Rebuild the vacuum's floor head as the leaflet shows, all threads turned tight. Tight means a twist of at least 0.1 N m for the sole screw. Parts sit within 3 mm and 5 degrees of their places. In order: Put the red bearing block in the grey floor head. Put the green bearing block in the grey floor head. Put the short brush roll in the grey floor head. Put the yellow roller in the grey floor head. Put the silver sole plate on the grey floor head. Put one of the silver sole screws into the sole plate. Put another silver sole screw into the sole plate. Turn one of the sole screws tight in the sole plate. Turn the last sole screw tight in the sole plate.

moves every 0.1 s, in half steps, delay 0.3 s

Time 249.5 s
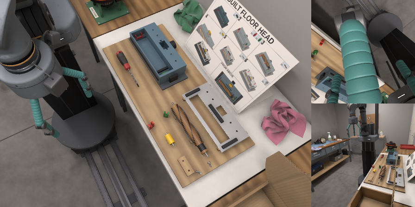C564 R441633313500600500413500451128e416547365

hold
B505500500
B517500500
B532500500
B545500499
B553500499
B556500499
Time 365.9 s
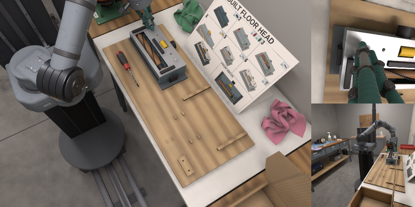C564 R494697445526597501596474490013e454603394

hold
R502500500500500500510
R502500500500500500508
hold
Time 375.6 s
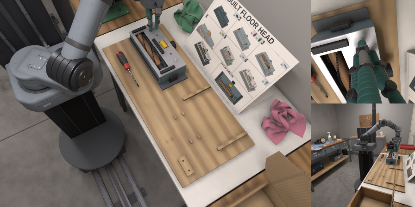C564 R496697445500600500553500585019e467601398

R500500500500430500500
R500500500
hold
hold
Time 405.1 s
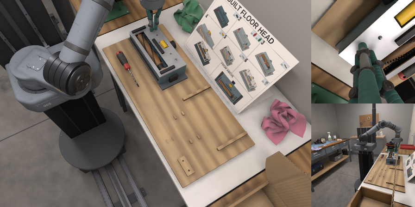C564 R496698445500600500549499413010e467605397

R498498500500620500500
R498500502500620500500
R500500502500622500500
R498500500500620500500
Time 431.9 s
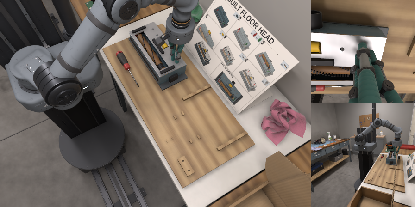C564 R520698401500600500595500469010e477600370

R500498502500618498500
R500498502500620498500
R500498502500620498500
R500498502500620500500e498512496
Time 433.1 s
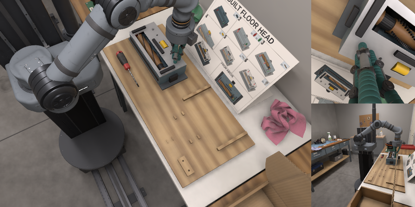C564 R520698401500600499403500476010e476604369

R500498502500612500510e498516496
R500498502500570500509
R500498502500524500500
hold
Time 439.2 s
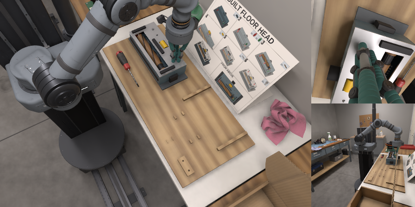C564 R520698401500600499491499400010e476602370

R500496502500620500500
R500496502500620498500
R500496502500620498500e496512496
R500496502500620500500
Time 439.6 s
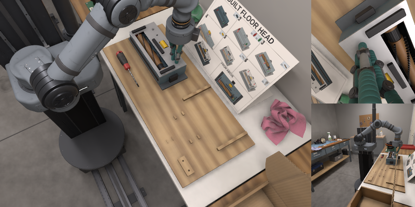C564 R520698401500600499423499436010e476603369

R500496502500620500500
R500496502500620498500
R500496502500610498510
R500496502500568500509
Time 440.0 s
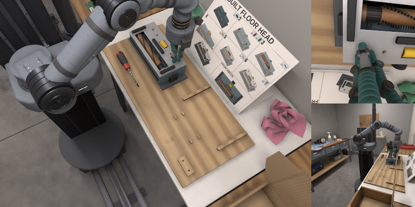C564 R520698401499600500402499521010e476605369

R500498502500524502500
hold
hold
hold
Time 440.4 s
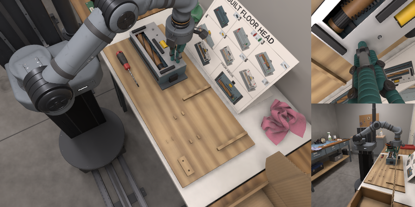C564 R520698401500600500449500586014e475606368

hold
hold
R500500498500450500500
R500500498500400500500
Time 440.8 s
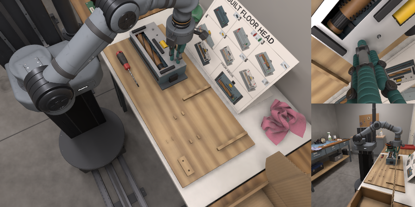C564 R520698401499600500453499588019e475607368

R500500500500382500500
R500500502500382500500
R500500500500380500500
R500500500502380500500
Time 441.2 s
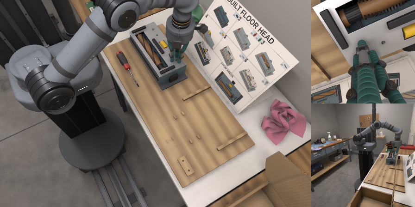C564 R520698401499600500418499557019e476606368

R500500500502380500500
R500500500500380500500e500498502
R500500500500380500500
R500500500500380500500
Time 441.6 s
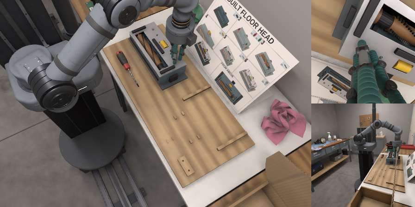C564 R520698401500600500404500471019e476604369

R500498500500380500500
R500498500500380500500
R500500500500380500500
R500502500500380502500
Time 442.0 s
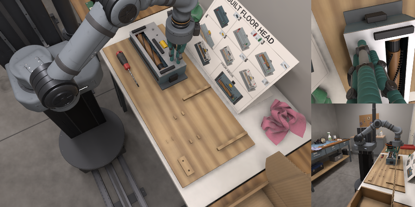C564 R520698401500600499463500407019e476602369

R500500500500380502500
R500500500500380500500
R500500500500382500500
R500500500500380500500e500502500
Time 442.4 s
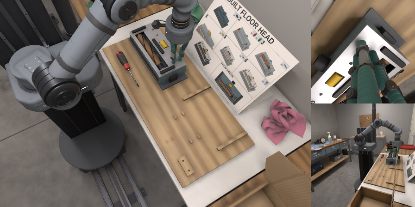C564 R520698401500600500550500413019e476601370

R500500500500380502500
R500500500500380502500
R500500500500380500500
R500500500500380500500
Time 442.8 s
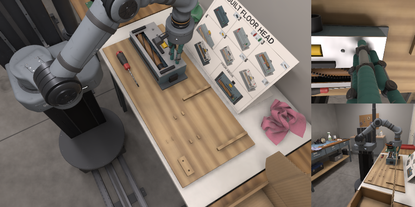C564 R520698401500600500599500485019e477600370

R500500500500380500500
R500500500500380500500
R500500500500382500500
R500500500500390500481
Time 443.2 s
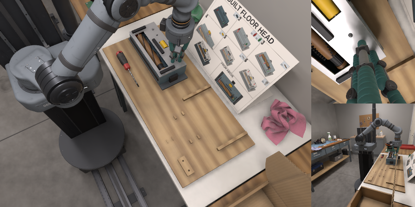C564 R520698401500600500573500568019e477599370

R500500500500430500500
R500500500500474500500
hold
hold
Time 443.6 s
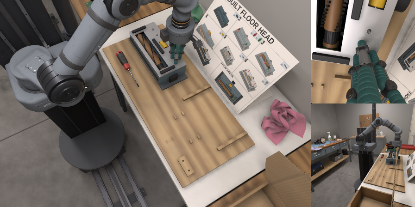C564 R520698401500600500500500600018e477598371

R500500502
hold
hold
R500500502500550500500
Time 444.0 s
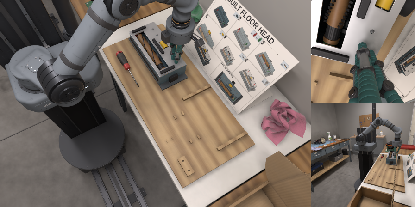C564 R520698401500600500495500600010e477598371

R500500502500600500500
R500500502500618500500e498510496
R500500502500620500500
R500500502500620500500
R500500502500620500500
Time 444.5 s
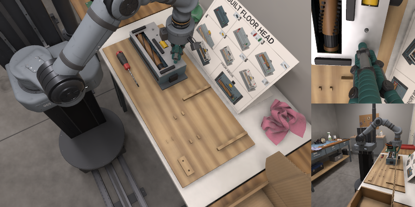C564 R520698401500600500531500595010e477598371

R500500502500620500500
R500500502500620500500
R500500502500620500500
R500500502500620500500
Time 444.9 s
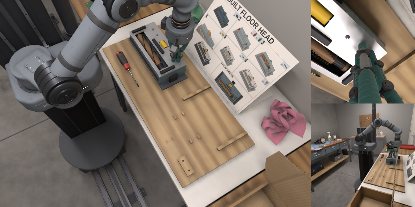C564 R520698401500600500589500546009e477599370

R500500502500620500500
R500500502500620500500
R500500502500620498500e492508494
R500500502500620498500
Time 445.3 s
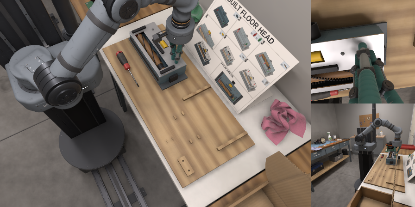C564 R520698401500600499586500449009e477600370

R500500502502618500500
R500500502502618500500
R500500502500620500500
R500500502500620500500
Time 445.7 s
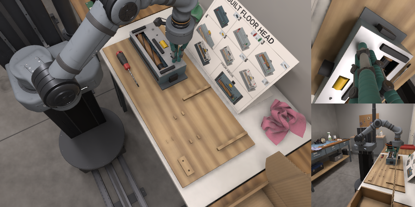C564 R520698401500600499513499401009e476602370

R500500502500620498500
R500500502500620498500e494510496
R500500502500620500500
R500500502500620500500
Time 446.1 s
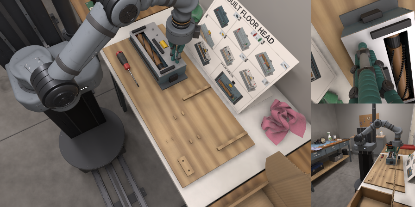C564 R520698401499600500431499428009e476603369

R500500502500620500500
R500500502500620500500
R500500502500620500500
R500500502500612500510
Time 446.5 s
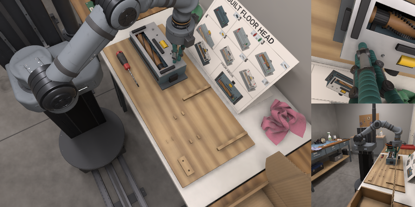C564 R520698401500600500400500498009e476604369

R500500502500570500509
R500500500498526500500
hold
hold
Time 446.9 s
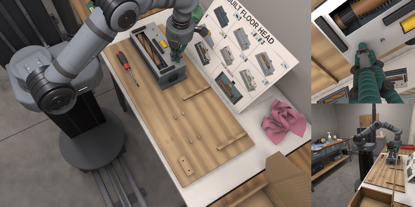C564 R520698401500600500443499582011e475606368

hold
hold
R500500500500450500500e500502500
R500500500502400500500
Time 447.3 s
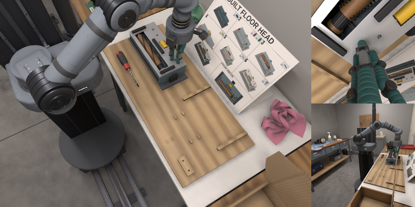C564 R520698401500600500453500588019e475606369

R500500500502382500500
R500500500500380500500
R500500500500380500500
R500500500500380500500
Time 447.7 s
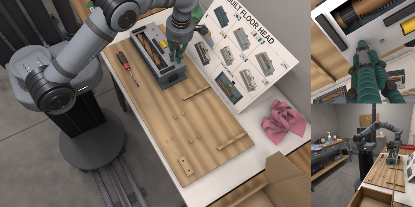C564 R520698401500600500432500574019e475606368

R500498500500380500500
R500500502500380500500
R500500500500380500500
R500500500500380500500
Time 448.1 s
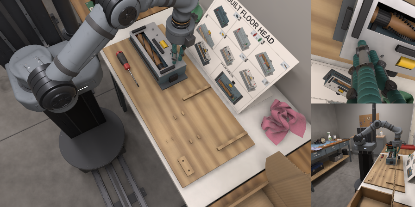C564 R520698401500600500402500482019e476604369

R500500500500380502500e498500498
R500500500500382502500
R500500500500380500500
R500500500502380500500
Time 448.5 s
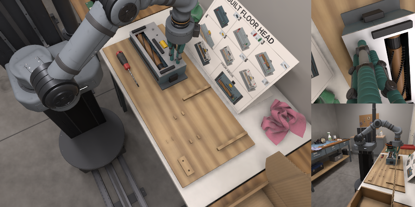C564 R520698401500600500453500412019e476602370

R500500500500380502500
R500500500500382500500
R500500500500380500500
R500500500500380500500
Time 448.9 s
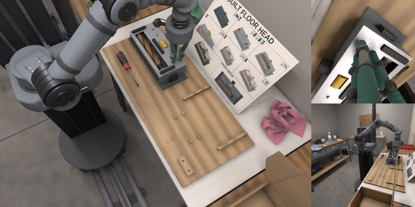C564 R520698401500600500540500408019e476601369

R500500500500380500500
R500500500500380500500
R500500500500380500500
R500500500500380500500
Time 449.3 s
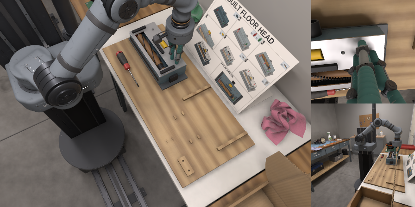C564 R520698401500600500597500474019e477600370

R500500500500382500500
R500500500500382500500
R500500500500380500500
R500502500500388500482e500502500
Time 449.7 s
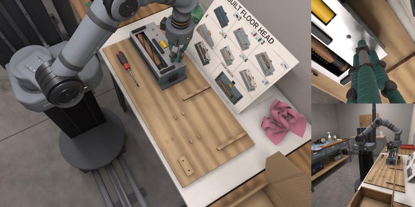C564 R520698401500600500586500550019e477599370

R500502500500430500500
hold
hold
R500498502
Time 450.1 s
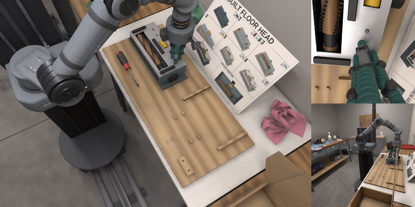C564 R520698401500600500506500600018e477598371

hold
R500498502500500500500
hold
hold
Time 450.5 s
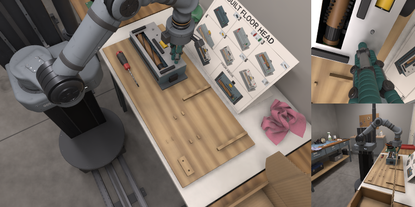C564 R520699401500600500495500600010e478598371

R500498502500550500500
R500498502500600500500
R500498502500620500500
R500498502500618500500
R500498502498620500500
R500498502498620500500e496508498
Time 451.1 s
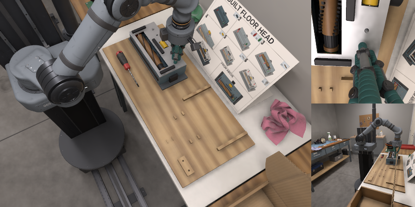C564 R520699401500600500531500595010e477598371

R500498502500620500500
R500498502502620498500
R500498502500620498500
R500498502500620500500
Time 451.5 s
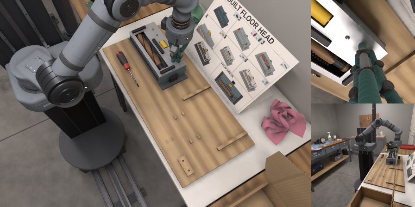C564 R520699401500600499589501546010e477599371

R500498502502620500500
R500498502502620500500
R500498502500620500500
R500498502500620500500e498512496
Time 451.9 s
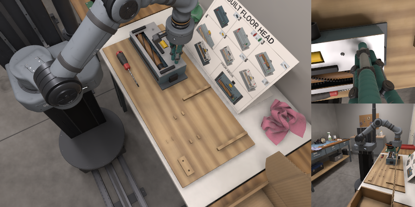C564 R520699401500600499586500449010e477600370

R500498502500620498500
R500498502500620498500
R500498502500620500500
R500498502500620500500
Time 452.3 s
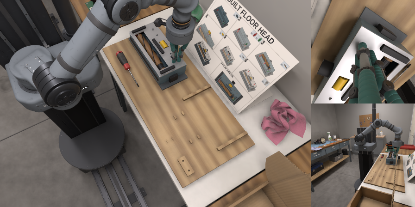C564 R520699401499600499513499401010e477602370

R500496502500620498500
R500496502500620498500
R500496502500620498500
R500496502500618500500
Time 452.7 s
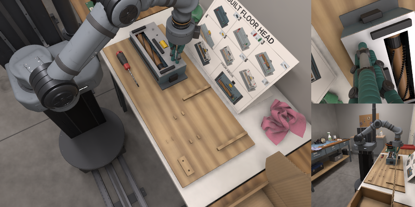C564 R520699401499600499430499428010e476603369

R500496502500620500500
R500496502500620498500
R500496502500620498500e494512496
R500496502500610500510
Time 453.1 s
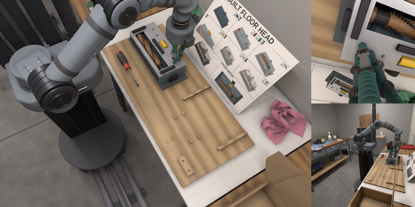C564 R520699401500600499400500498010e476604369

R500496502500570500509
R500500500500526500500
hold
hold
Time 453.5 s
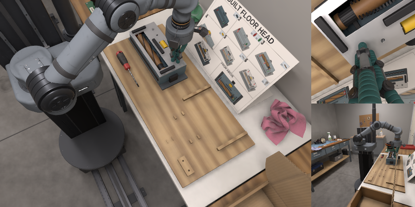C564 R520698401500600500443500582012e475607368

hold
hold
R498500500500450500500
R500500500500400500500
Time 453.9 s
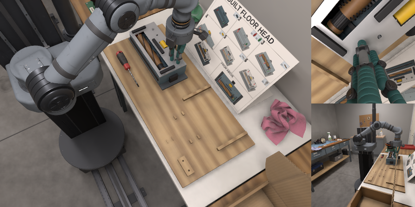C564 R520698401500600500453500588019e475607368

R500500500500382500500
R500500500500382500500
R500498500500380500500
R500498500500380500500
